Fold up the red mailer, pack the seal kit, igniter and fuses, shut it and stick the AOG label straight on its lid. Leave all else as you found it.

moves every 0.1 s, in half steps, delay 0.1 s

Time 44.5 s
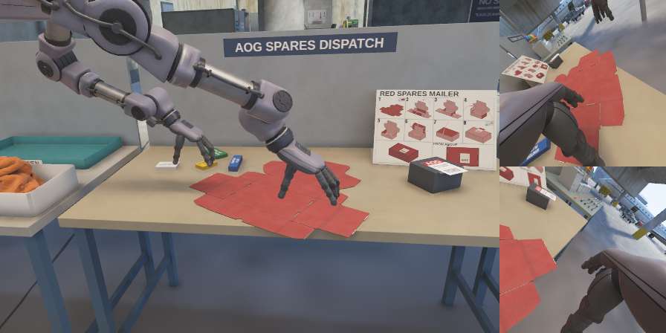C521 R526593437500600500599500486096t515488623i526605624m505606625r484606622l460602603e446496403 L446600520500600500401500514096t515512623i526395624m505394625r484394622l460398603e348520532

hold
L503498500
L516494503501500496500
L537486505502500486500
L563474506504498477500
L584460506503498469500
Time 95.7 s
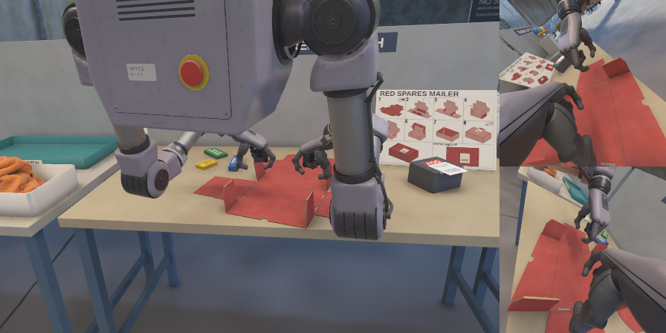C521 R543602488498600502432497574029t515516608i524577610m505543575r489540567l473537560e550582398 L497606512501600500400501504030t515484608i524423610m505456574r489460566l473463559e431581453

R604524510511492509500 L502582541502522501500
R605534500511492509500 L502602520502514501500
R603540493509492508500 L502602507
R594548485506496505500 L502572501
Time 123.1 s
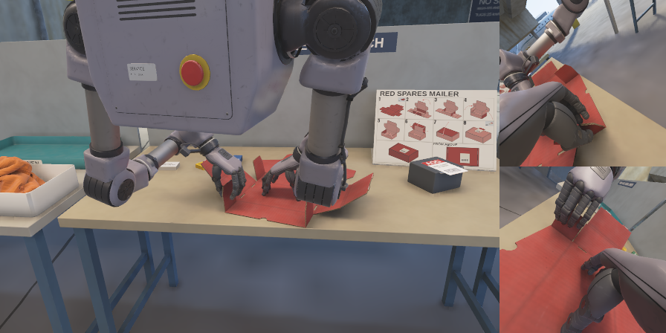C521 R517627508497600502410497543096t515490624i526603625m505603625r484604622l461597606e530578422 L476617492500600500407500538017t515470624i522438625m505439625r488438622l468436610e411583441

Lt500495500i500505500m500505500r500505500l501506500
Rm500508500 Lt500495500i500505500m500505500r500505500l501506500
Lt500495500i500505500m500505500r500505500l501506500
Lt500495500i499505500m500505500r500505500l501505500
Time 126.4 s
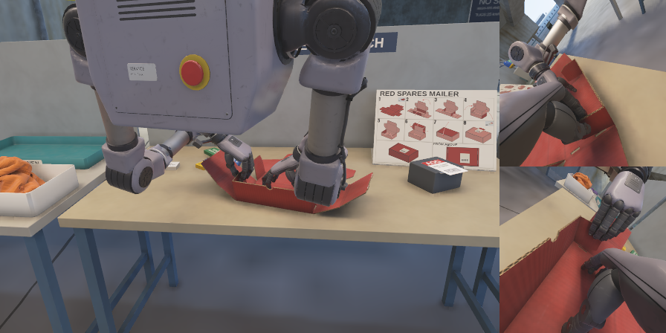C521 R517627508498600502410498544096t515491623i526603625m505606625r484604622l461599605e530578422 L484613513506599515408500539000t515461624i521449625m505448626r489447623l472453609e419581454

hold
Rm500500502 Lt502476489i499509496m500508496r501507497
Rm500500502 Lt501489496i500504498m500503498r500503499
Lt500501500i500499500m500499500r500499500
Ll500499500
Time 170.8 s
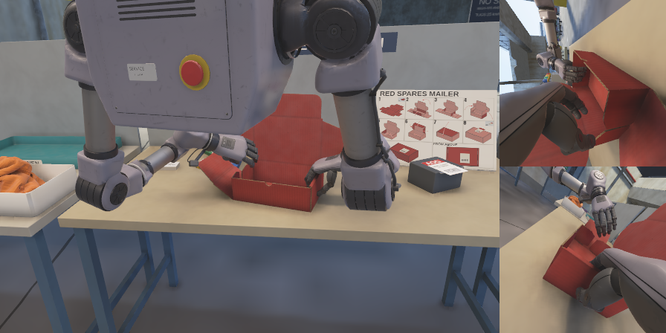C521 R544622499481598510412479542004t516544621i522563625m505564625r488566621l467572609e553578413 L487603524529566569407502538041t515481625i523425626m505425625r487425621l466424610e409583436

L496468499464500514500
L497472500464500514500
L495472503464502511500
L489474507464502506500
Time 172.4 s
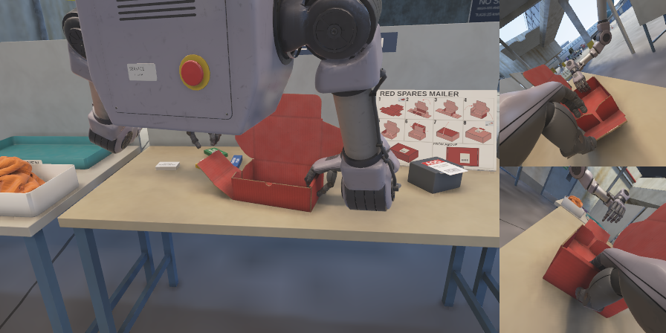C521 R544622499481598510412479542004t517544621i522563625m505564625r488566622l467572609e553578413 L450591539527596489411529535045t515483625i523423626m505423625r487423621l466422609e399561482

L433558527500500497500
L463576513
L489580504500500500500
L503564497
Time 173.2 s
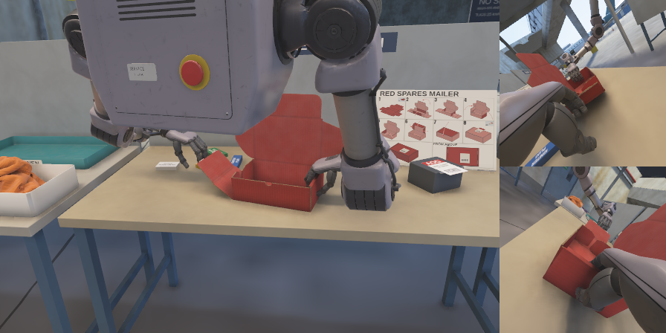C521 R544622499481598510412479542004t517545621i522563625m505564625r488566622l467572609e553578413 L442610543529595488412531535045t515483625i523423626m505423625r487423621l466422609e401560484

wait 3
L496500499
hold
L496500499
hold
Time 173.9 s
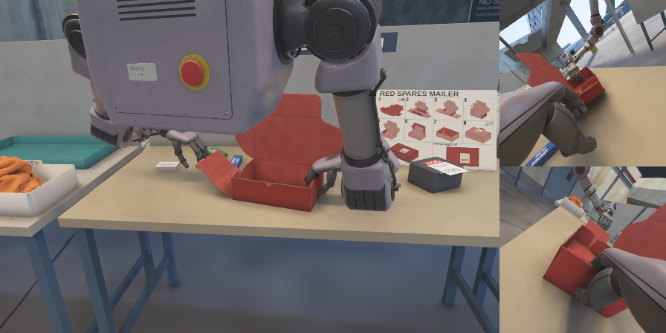C521 R544622499481598510412479542004t517545621i522563625m505564625r488566622l467572609e553578413 L442610543529595489412531535045t515483625i523423626m505423625r487423621l466422609e401560484

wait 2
L518520491496498492500t500502500i500498500m500498500r500498500l500498500
L536534483493498484500t500505500i500495500m500495500r500495500l499495500
L544506479489498475500t500507500i501493500m500493500r499493500l499493500
L541462482491498474500t500500499i500501500m500501500r500500501l500501500
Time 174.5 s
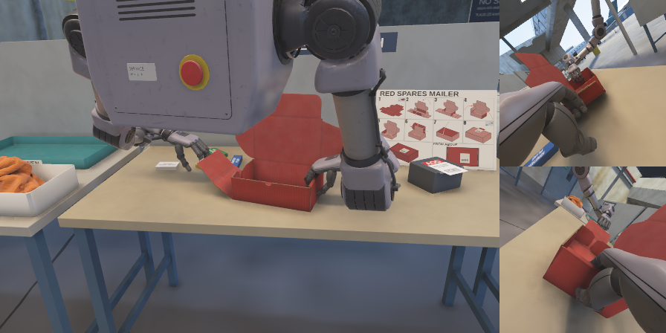C521 R544622499481598510412478542004t517545621i522563625m505564625r488566622l467572609e553578413 L445614541534593486413537533049t515485625i523421626m505421625r486421621l465420609e403561484

Rr500497499l499499500 L542444481494500482500t500501500i500499500m500499500r500499500l500499500
Rm500495499l499499500 L550448475496500492500t500502500i500499500m500498500r500499500l500499500
Rl499499500 L557454473t500507500i501494500m500493500r499494500l499494500
Rr500498500l499499500 L563464472t500509500i501491500m500489500r499491500
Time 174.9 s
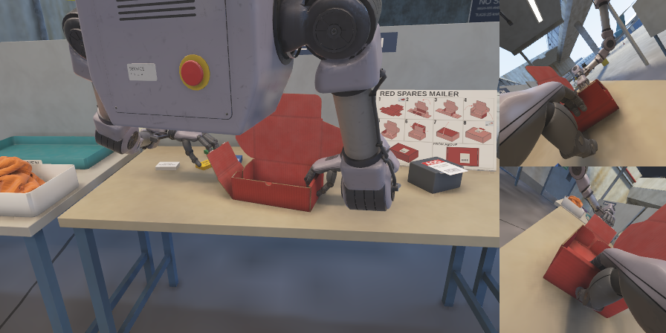C521 R544622499481598510412478542004t517545621i522563625m505564625r488566621l467571609e553578413 L457603536546587483419549531056t515489625i524417626m505418625r486417621l464417609e405566479

Rl499499500 L567476470t500510500i501490500m500487500r499490500l499495499
Rl499499500 L571486469t500501500i500499500m500495500r500499500l500499500
Rt503513494r500497499l499499500 L573500467t500501500i500500499m500496499r500499500l500499500
Rl499499500 L571512469t500503500i500497500m500494499r500497500l499497499
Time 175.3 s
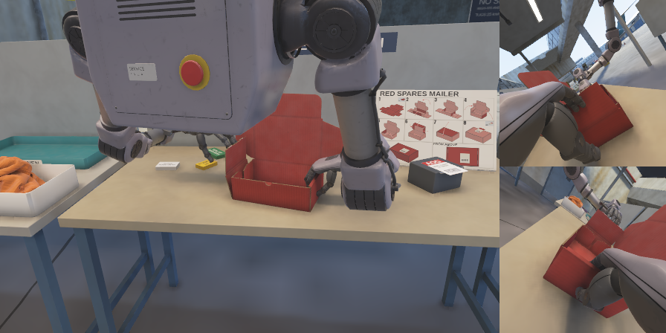C521 R544622499481598510412479542004t517545621i522563625m505564625r488566622l467571609e553578413 L470598531546587483419549531075t515498625i525409626m505407626r485408622l463412609e409569475

Rl499499500 L568526469t500508500i501491500m500489499r499492500l498492497
Rl499499500 L560534472t500502500i500498500m500496500r500498500l499497499
Rl499499500 L541530480500500503500t500502500i500497500m500496500r500499500l499497499
Rl499499500 L523522488502500507500t500499500i500499500m500501501r500501500
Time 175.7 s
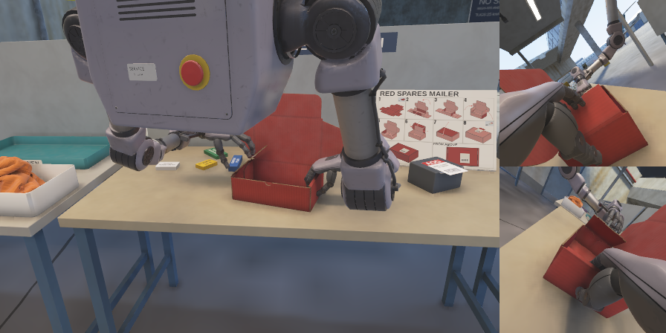C521 R544622499481598510412479542004t517545621i522563625m505564625r488566622l467571609e553578413 L484603525546587482419550531085t515502625i525405626m505400625r485404622l462406607e417573471

Rl498499500 L511518493504500508500t500499500i500500499m500505501r500502500l500501500
Rl498500500 L510516495504500508500t500496500i500503500r500503500l501503501
Rl498500500 L511516493504500508500i500504500m500505500r500504500
Rm500494498l498500500 L511516493505500510500t500497500i500505500m500506500r500504500l501503501
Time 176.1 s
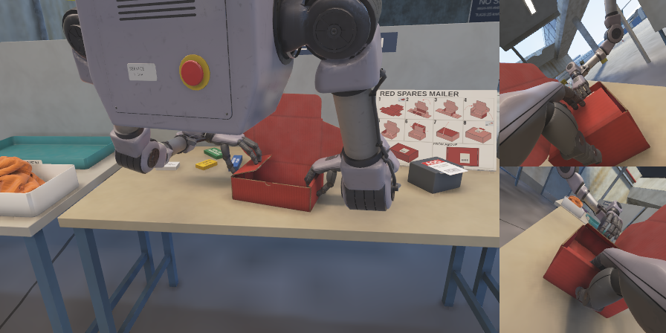C521 R544622499481598510412478542004t517545621i522563625m505564625r488566621l467571609e553578413 L488607523542589484417545531081t515500625i525407625m505402625r485407622l462408608e420575470

Rl498499500 L508518494505500510500t500497500m500505500r500504500l501503501
Rl498499500 L508516494504500511500t500497500i500504500m500505500r500504500l501504501
Rl498499500 L507516495506500518500t500497500i500503500m500505500
Rl498499500 L505514497508500525500t500497500i500504500m500505500r500504500l501504501
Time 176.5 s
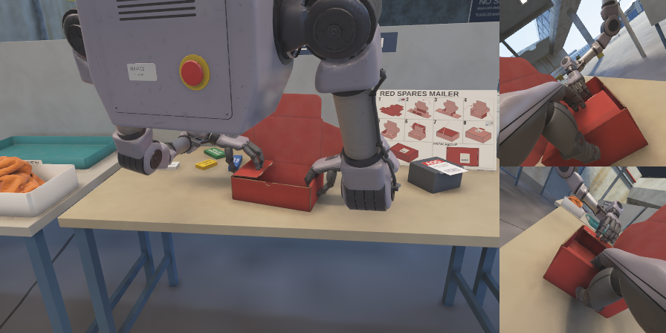C521 R544622499481598510412478542004t517545621i522563625m505564625r488566621l467571609e553578413 L490610522536592486414538533072t515496625i524411625m505408625r485411622l463411609e422575468

Rl498499500 L504514498511500528500t500497500m500505500
Rl498499500 L503514497511500528500t500497500i500504500m500505500r500504500l501503500
Rl498500500 L500512497509500523500t500497500m500505500
Rl498500500 L497510500507500516500t500497500i500500501m500499500r500503500l501503500
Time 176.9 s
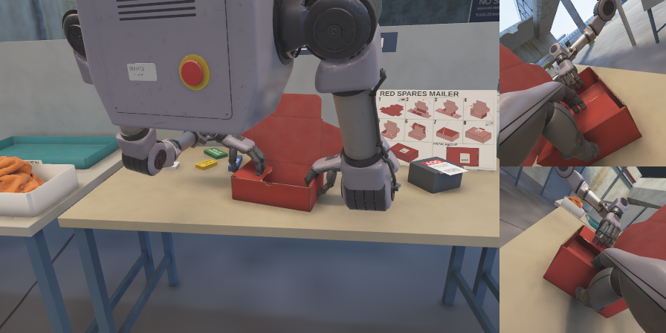C521 R544622499481598510412478542004t517545621i522563625m505564625r488566621l467571609e553578413 L491613522516598494408517535063t515492625i524416625m505413625r486416622l464416610e426576468

Rl498500500 L494510500504500511500t500497500i500499500m500498500r500503500
Rl498499500 L494510500504500511500t500496500r500504500l501504500
Rl498499500 L497510500504500511500t500496500i500499500
Rl498499500 L497512500504500511500t500496500r500501500l501504500
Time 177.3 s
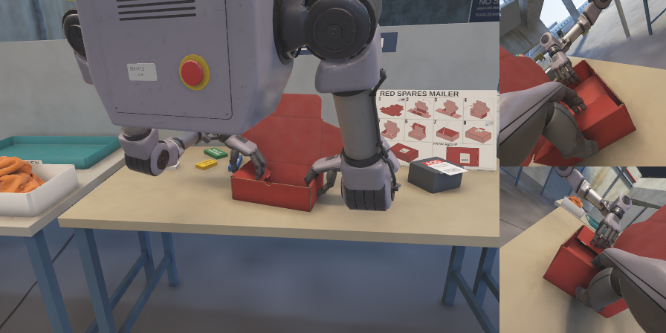C521 R544622499481598510412478542004t517545621i522563625m505564625r488566621l467571609e553578413 L490615522508600497407509535060t515489625i524416625m505412625r486419622l465419610e427576467

Rl498500500 L494512500504500508500t500496500r500499500
Rl498500500 L493510499t500496500r500499500l501504500
Rl498500500 L492512501500500503500t500496500i500499500
Rl498499500 L492512501t500496500l501504500
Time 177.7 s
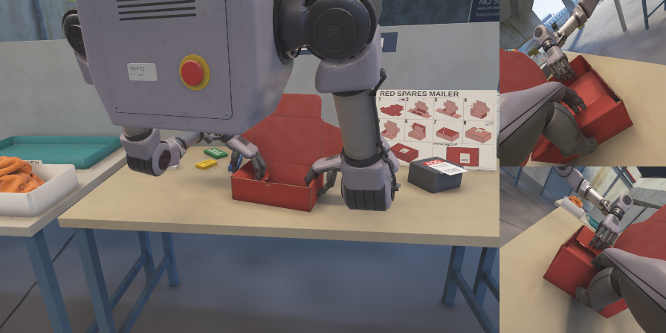C521 R544622499481598510412478542004t517545621i522563625m505564625r488566621l467571609e553578413 L489617523503600499407503536056t515484625i524414626m505412625r486418622l466424610e428576467

Rl498499500 L492510501t500496500l501504500
Rl498499500 L492510501500500503500t500496500i500499500l501504500
Rl498499500 L493510502t500496500l501503500
Rl498499500 L494508500500500503500t500496500l500500499
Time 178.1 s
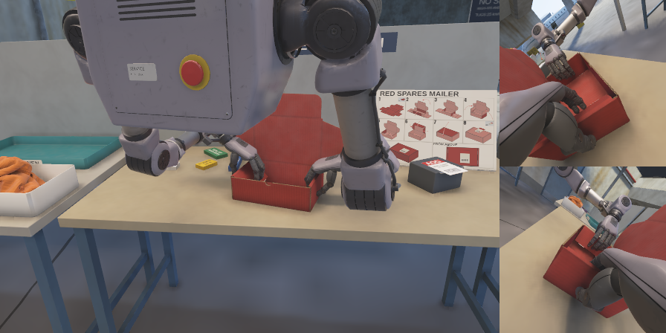C521 R544622499481598510412478542004t517545621i522563625m505564625r488566621l467571609e553578413 L488619523502600499407502536052t515479625i524413626m505412625r486418621l467428610e427576467

Rl498499500 L494506500502500504500t500496500i500499500l500499500
Rl498500500 L493506499t500496500
Rl498500500 L492506501500500503500t499496500
Rl498500500 L493506502t499496500i500499500
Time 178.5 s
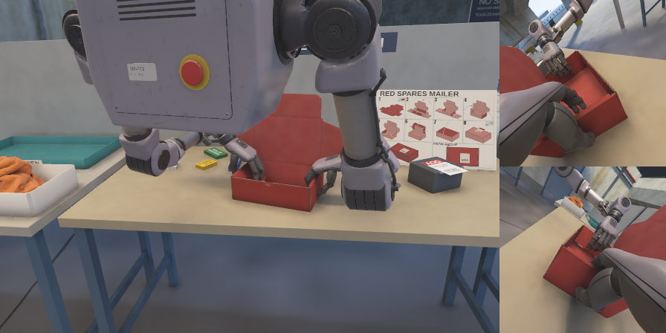C521 R544622499481598510412478542004t517545621i522563625m505564625r488566621l467571609e553578413 L487620524500600500407500536048t516475625i524413626m505412625r486418622l466427609e427576467

Rl498499500 L490508502497498495500t500497499i500502500m500502500l498491500
L487512502495498488500t501494498i500504500m500503500l498492500
L489510501493500489500m500503500
L494504500r500501500l500499500
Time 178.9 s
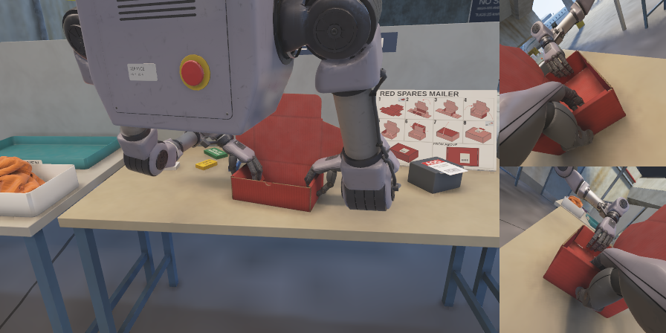C521 R544622499481598510412478542004t517545621i522563625m505564625r488566621l467571609e553578413 L486621524504600499407505535041t515470624i524414626m505414625r486417622l465420610e425576468

Li500502500m500502500
hold
Ll500499500
Lt500499500
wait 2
Lt500498500i500502500
L498500499t500497500i500503500m500502500
Lt500496499
L498498499t500494498i500504499m500503499r500502500
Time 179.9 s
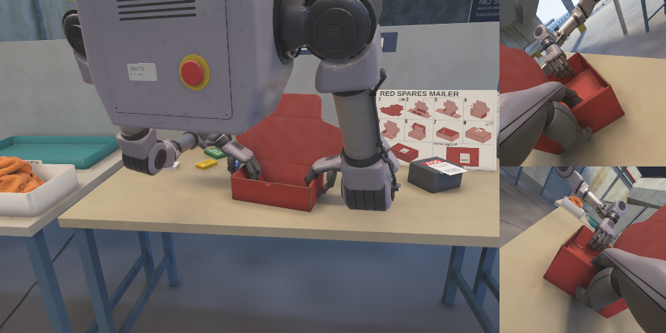C521 R544622499481598510412478542004t517545621i522563625m505564625r488566621l467571609e553578413 L486621524506600497407507536036t516467623i524417626m505416625r486417622l465418610e425576468

Lt500493498i500505500m500504500
L498498499t501492498i500505500r500502500
L498498499t501491497i500505500m500504500r500502500
L498496499t501489496i500506499m500504499r500502500
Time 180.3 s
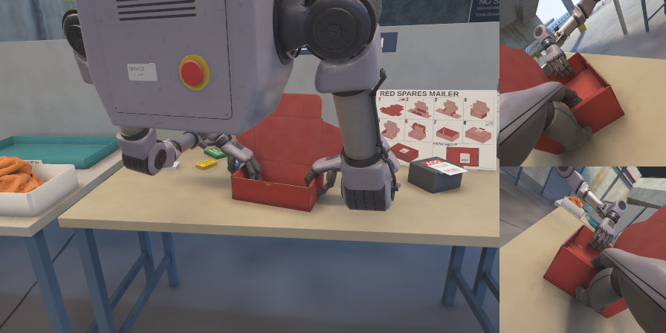C521 R544622499481598510412478542004t517545621i522563625m505564625r488566621l467571609e553578413 L485621524506600497407507536032t515466623i524419626m505418626r486418622l465418610e425576468

Lt501488496i500506499m500504499r500502500
Lt502487496i500506499m500504499r500502500
L501498498t502487496i500506500r500502500
Lt502486496m500503500r500503500
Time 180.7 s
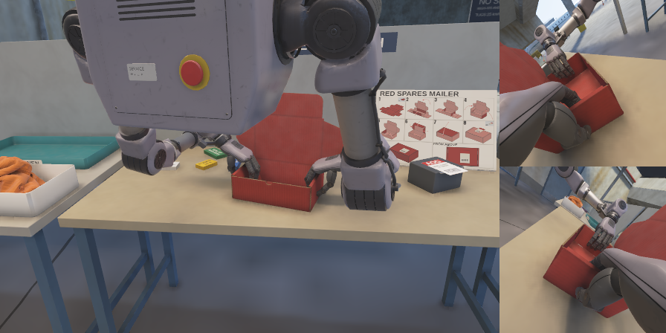C521 R544622499481598510412478542004t517545621i522563625m505564625r488566621l467571609e553578413 L485621524506600497407507536026t515463622i523423625m505421625r486421622l465418610e425576468

Lt502485495i500506500m500503500
Lt502483494i500507499m500504500r500503500
Lt502481493i500508499m500505499r500503500
Lt502480492i500508498r500503500
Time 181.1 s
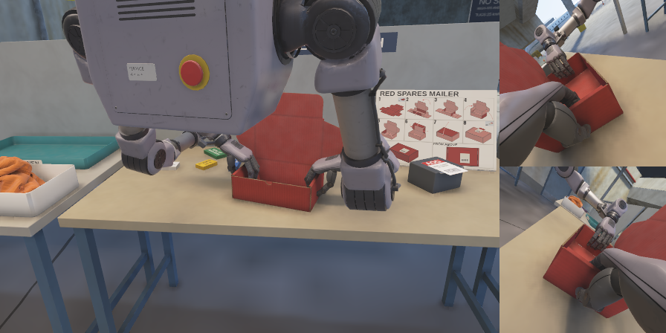C521 R544622499481598510412478542004t517544621i522563625m505564625r488566621l467571609e553578413 L485620524506600497407506536022t515461623i523425625m505423625r487423622l465418610e425575468

Lt503479491i500508498m500505499r500503499
Lt503478490i500509498r500504499
L503500497t504477490l500501500
L501500498t504476489i500509498m500505499
L497500500t504475489i499510499
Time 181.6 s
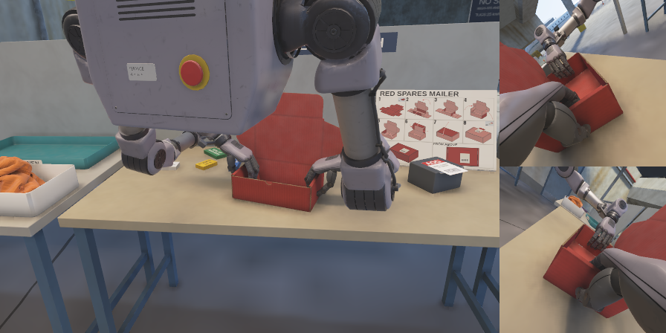C521 R544622499481598510412478542004t517544621i522563625m505564625r488566621l467571609e553578413 L485620524506600497407506536021t515461623i523426625m505424625r487424621l465418610e425575468

Lt504475488i499511498
Lt504474488i499512498m500506499l500501500
Lt504474487i499514497m500508498
Lt504473486
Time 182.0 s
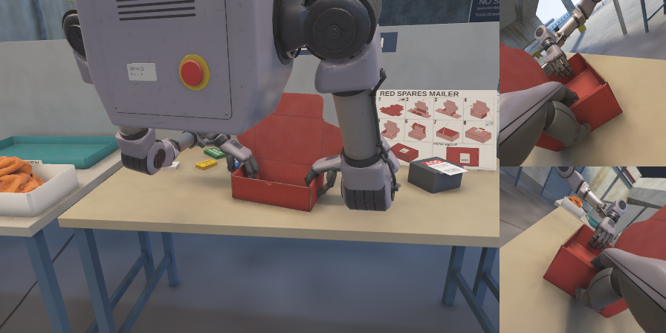C521 R544622499481598510412478542004t517544621i522563625m505564625r488566621l467571609e553578413 L484620525506600497407507536020t515459622i523425625m505424625r487424621l465419610e424575469

Lt505472486r500504499l500501500
Rt502513495r500498500l500499500 Lt505471485i499515497m500508498r500505499
Lt505470484m500509498l500501500
L497502500t505470483i499516496l500501500
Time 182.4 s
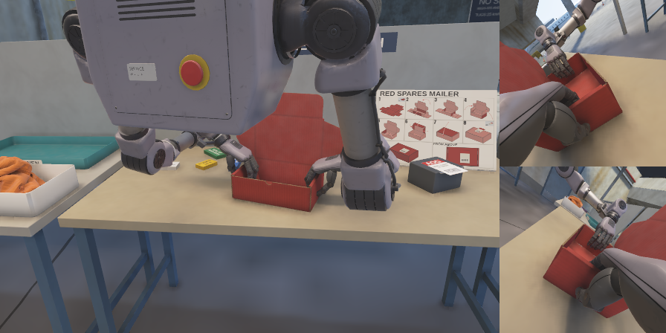C521 R544622499481598510412478542004t517544621i522563625m505564625r488566622l467570609e553578413 L484620525506600497407507536019t515459622i523426625m505424625r487424621l465420610e424575469

L494502500
hold
hold
hold
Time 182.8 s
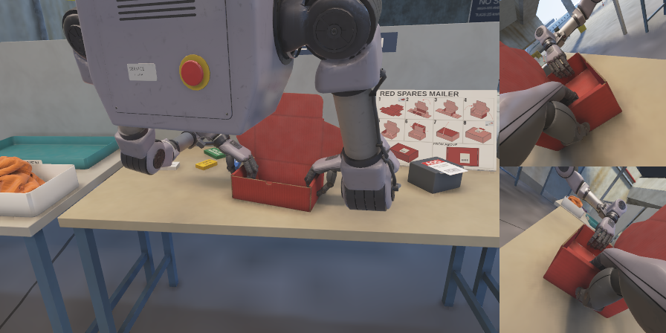C521 R544622499481598510412478542004t517544621i522563625m505564625r488566622l467570609e553578413 L484621525507600497407507536017t515458622i523426625m505425625r487424621l465421610e424575469

Lt505471484i499517496m500510497l500501500
hold
hold
hold
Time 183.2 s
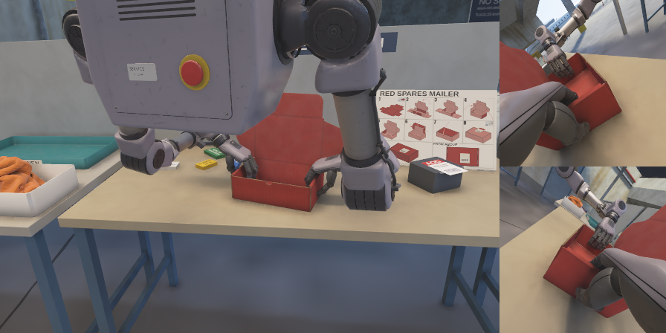C521 R544622499481598510412478542004t517544621i522563625m505564625r488566622l467570609e553578413 L484621525507600497407507536015t515457622i523427625m505426624r487425621l465422610e424575469

L497500500
L494502500
hold
Li499516496r500505500l500501500
